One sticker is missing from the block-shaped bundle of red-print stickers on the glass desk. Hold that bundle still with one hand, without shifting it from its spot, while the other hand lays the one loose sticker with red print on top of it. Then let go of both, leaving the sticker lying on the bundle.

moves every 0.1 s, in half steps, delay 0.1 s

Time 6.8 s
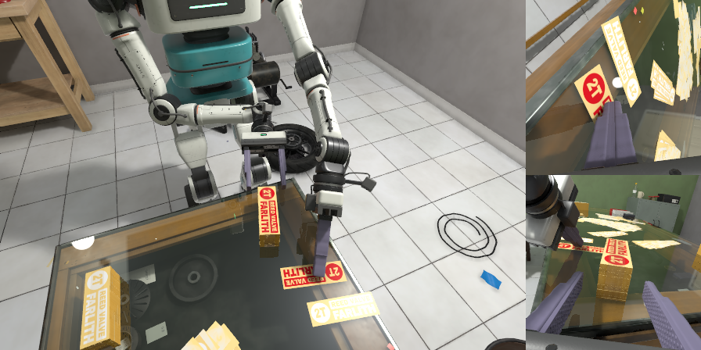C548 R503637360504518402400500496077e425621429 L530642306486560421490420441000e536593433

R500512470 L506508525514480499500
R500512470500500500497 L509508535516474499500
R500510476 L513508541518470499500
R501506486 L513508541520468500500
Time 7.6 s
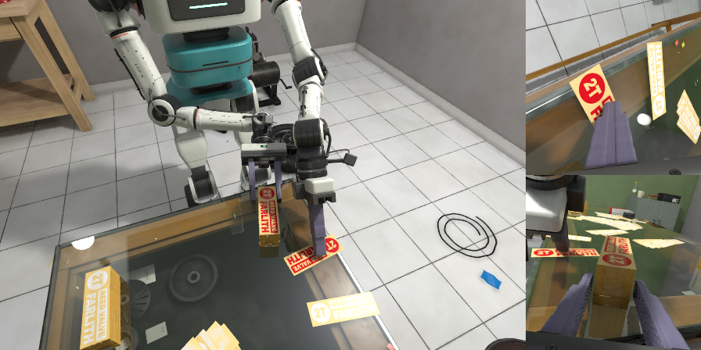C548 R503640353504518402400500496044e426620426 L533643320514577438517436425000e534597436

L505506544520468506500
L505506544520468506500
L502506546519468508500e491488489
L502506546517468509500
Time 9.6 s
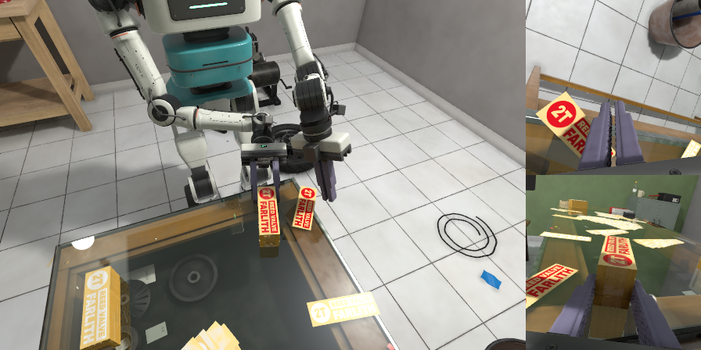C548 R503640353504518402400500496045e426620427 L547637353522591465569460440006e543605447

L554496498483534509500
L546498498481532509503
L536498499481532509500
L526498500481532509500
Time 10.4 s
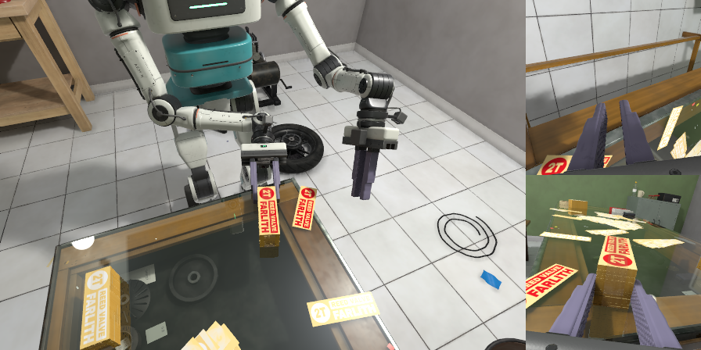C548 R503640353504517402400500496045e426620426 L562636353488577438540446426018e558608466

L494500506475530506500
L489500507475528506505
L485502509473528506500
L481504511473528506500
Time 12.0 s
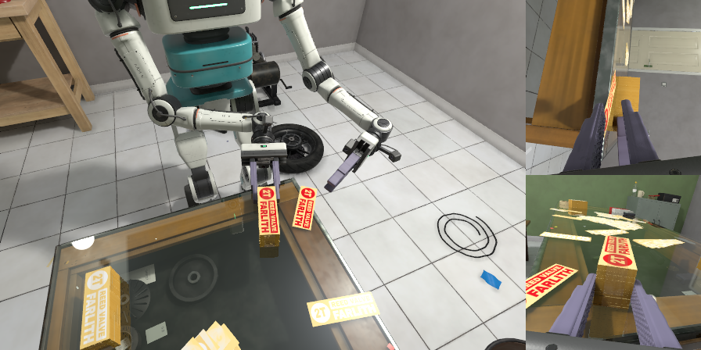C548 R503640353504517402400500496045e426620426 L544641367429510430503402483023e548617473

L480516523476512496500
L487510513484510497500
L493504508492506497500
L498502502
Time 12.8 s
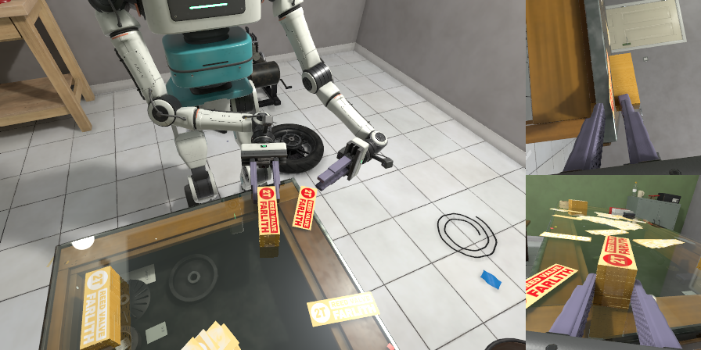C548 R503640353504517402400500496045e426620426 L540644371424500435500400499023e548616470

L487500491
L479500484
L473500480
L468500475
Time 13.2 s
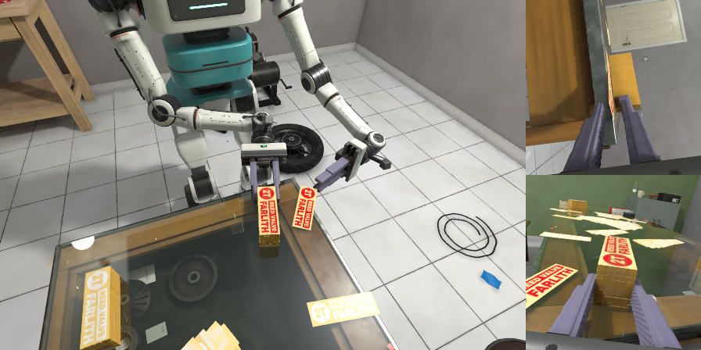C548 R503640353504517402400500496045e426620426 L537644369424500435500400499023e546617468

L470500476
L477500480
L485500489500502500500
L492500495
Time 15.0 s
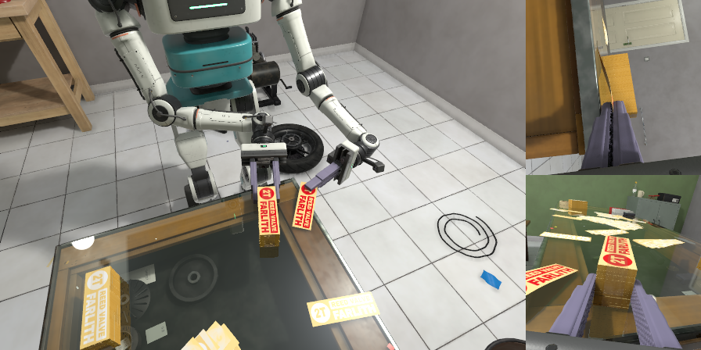C548 R503640353504517402400500496045e426620426 L530637363424503435499400497002e543619470

L485424493506496500500
L477424488510494501500
L465424481512492499500
L450434474518488499500
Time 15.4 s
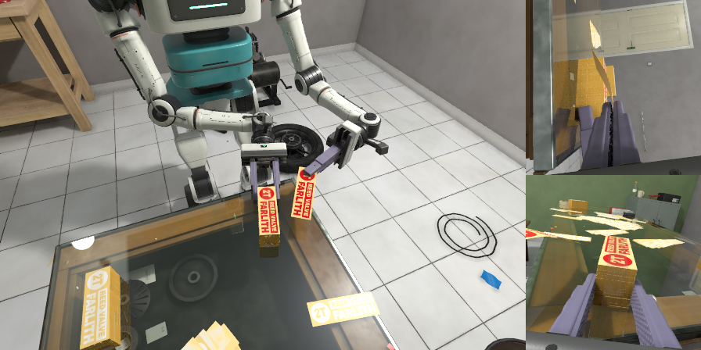C548 R503640353504517402400500496045e426620426 L526621361427507432499400491002e542621474

L438442469522484498500
L432458469526482498500
L434472469530480498500
L442488471530480498500
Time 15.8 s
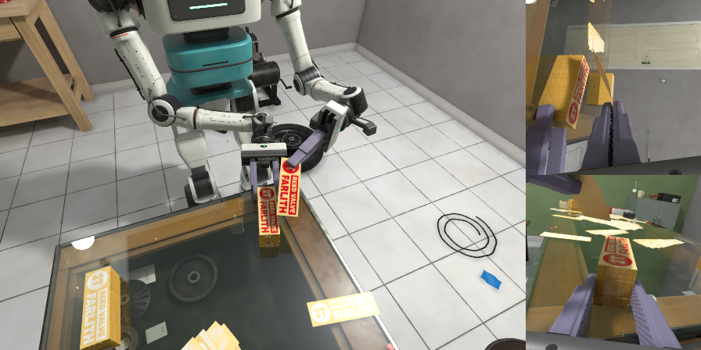C548 R503640353504517402400500496045e426620426 L512610354436522427499404473002e541621472

L452500476528482498500
L465502481522486498500
L479502488514490499500
L490502495508496499500
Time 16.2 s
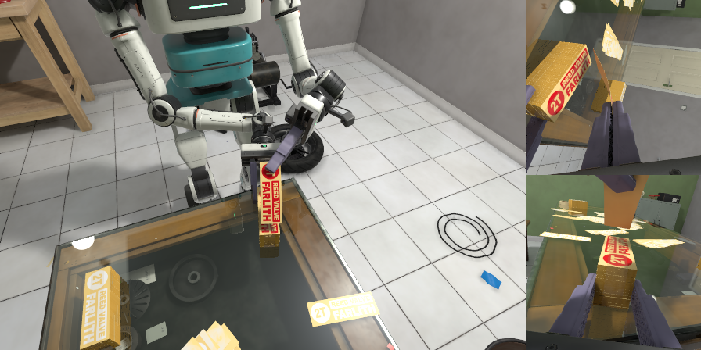C548 R503640353504517402400500496045e426620426 L503609349445536425501410456002e537620466

hold
hold
hold
hold
hold
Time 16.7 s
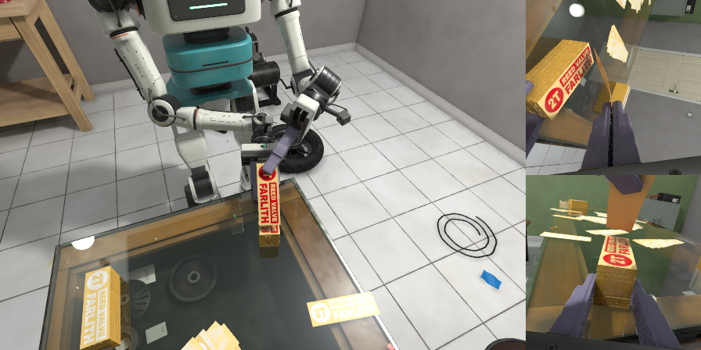C548 R503640353504517402400500496045e426620426 L502609349446538425502411454002e537619466

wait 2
L502508502504500500500
L502518502510500501500
L500530502518500501500
L500540504522500502500
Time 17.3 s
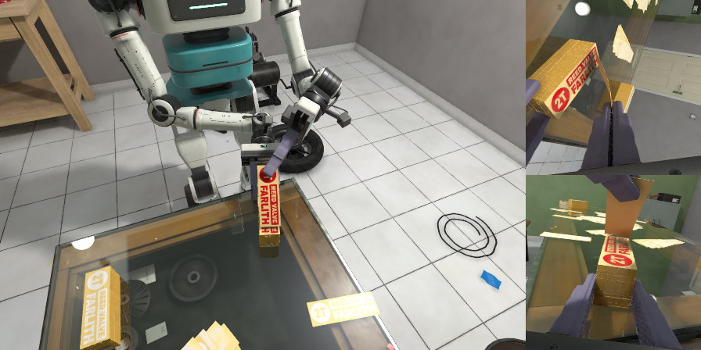C548 R503640353504517402400500496045e426620426 L502613349446543428502415448002e538619465

L500544506524500500500
L499542508524500500500
L499536508522500500500
L499530508518500501500
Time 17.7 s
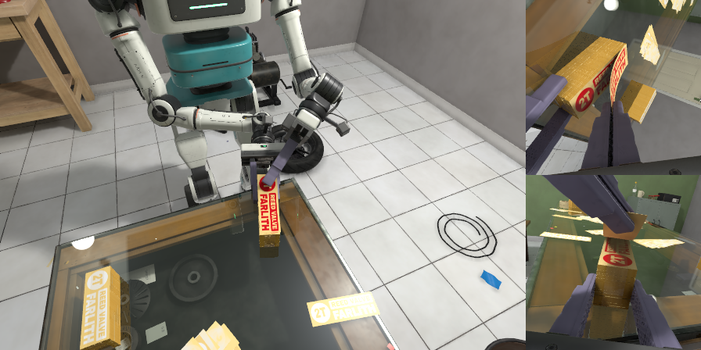C548 R503640353504517402400500496045e426620426 L502622351446555436503425434002e538617462

L500522506512500501500
L500514504508500501512
L500506502
hold
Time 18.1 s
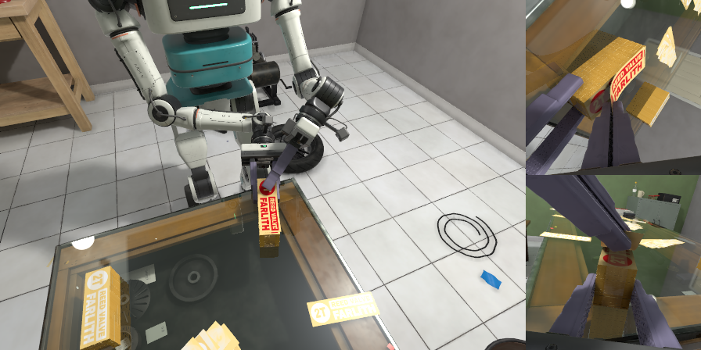C548 R503640353504517402400500496045e426620426 L502625352445558440503430429002e539617461

hold
hold
L500500506
L499498512500500500503
L501498518
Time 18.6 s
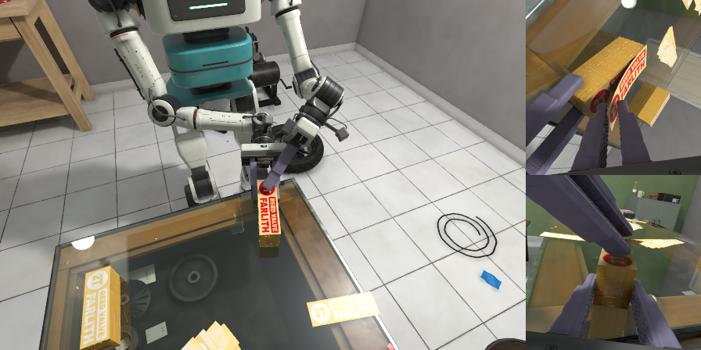C548 R503640353504517402400500496045e426620426 L502625353445558440503430429017e539617462

L500500522
L498500524
L498496524500500500503
L498484522
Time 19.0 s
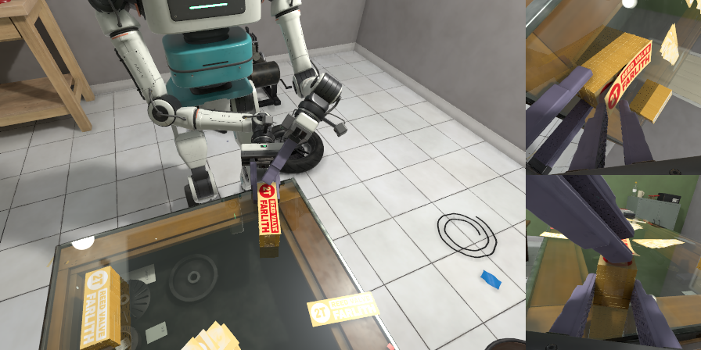C548 R503640353504517402400500496045e426620426 L502625358445558440503430429020e539619466

L501472518
L501472512
L499476508
L498486504
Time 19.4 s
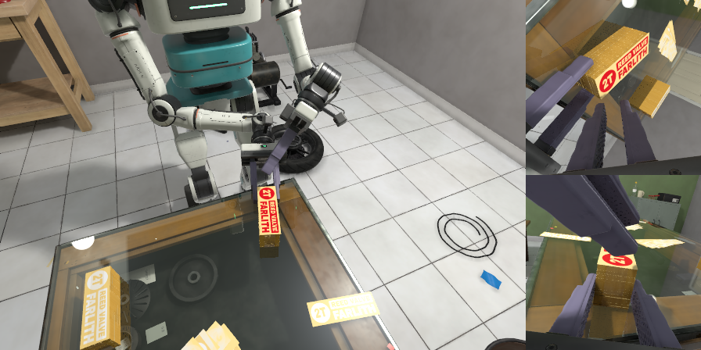C548 R503640353504517402400500496045e426620426 L502620361445558440503430429020e540619466

L500494500
hold
hold
hold
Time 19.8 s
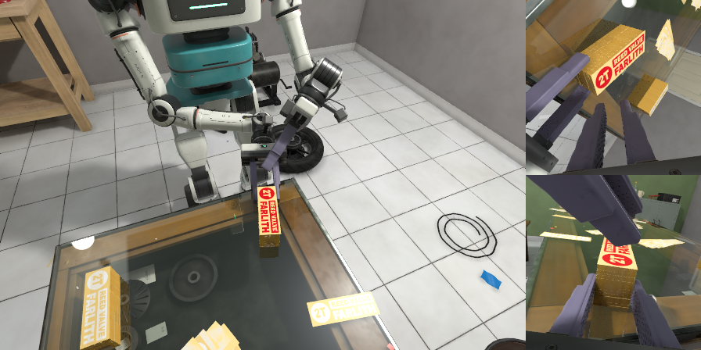C548 R503640353504517402400500496045e426620426 L502618361445558440503430429020e541618466

hold
L498500500
hold
L498498500
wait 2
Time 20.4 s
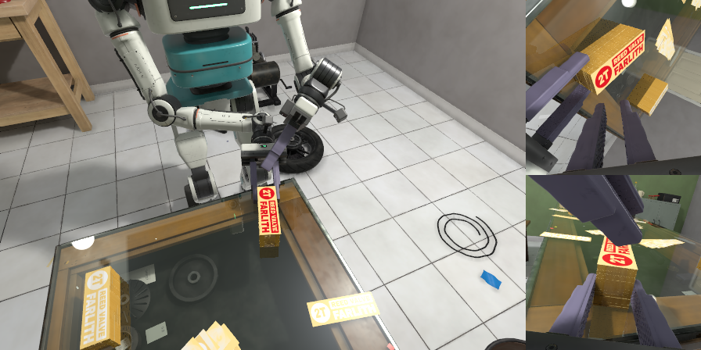C548 R503640353504517402400500496045e426620426 L501618361445558440503430429020e541618466

hold
R500500500500500500522
hold
hold
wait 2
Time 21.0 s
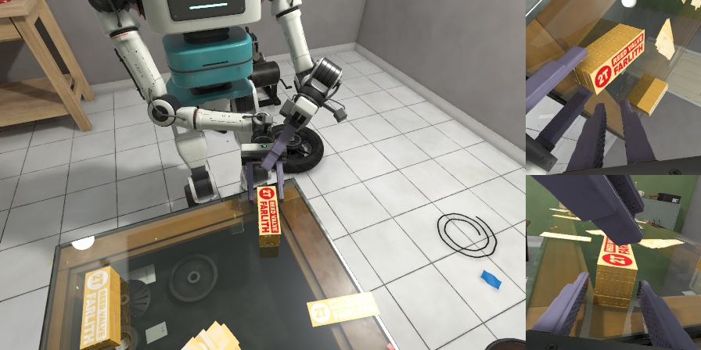C548 R503640353504517402400500496067e426620426 L501618361445558440503430429020e541618466

hold
R500500504 L504496500500500500503
R499498508 L512488503
R499492516 L524472506500500500510
R500488528 L539454509
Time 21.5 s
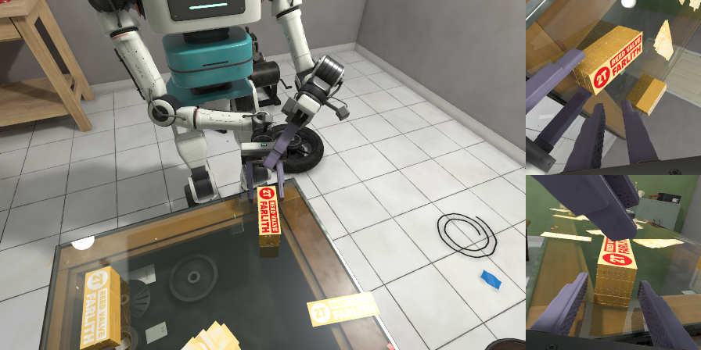C548 R503639355504518402400500496067e425620427 L504615362445558440503430429030e542617465

R499480538500500500504 L549440510500500500508
R499470544 L551438512
R496464546500500500511 L543448509
R498458546 L530464506
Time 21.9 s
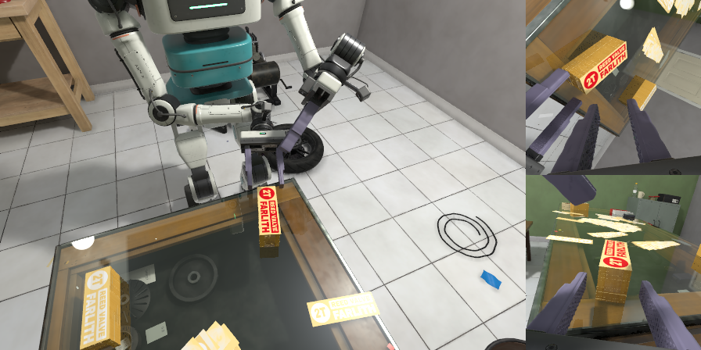C548 R502633364504518402400500496078e424622430 L514603364445558440503430429038e549612462

R499462538 L516482503
R500472526 L508492501
R499484512 L502498500500500500503
R500494504
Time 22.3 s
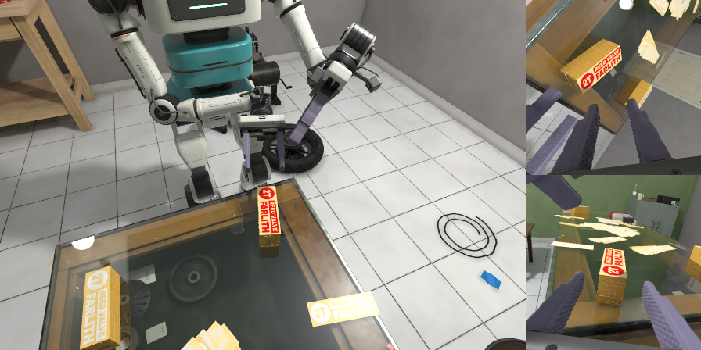C548 R502627370504518402400500496078e424622432 L517600365445558440503430429038e551611461

R500500500500502500503
R500500500
hold
hold
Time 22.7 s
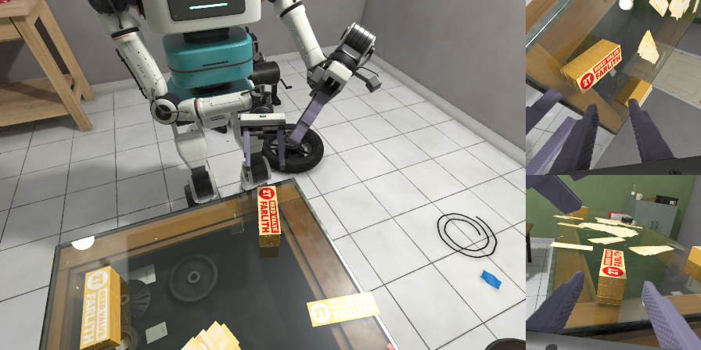C548 R502627370504518402400500496078e425622433 L517600365445558440503430429041e551611461

hold
hold
hold
hold
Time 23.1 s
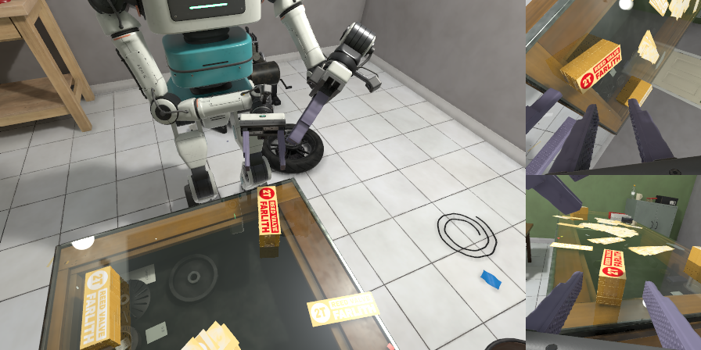C548 R502627370504518402400500496081e425622433 L517600365445558440503430429041e551611461

hold
hold
hold
hold
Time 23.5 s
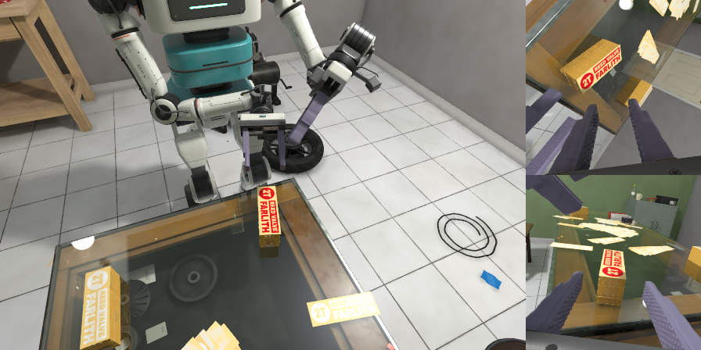C548 R502627370504518402400500496081e425622433 L517600365445558440503430429041e551611461

done
